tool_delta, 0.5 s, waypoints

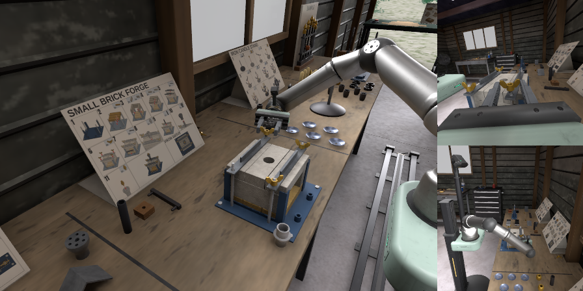R 152 400 753, -31 -6 -95, -95 0 32, 43. Base. Camera 556, 0 52 86, 100 0 0

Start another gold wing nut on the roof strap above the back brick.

R489500499500500500495 B500500500
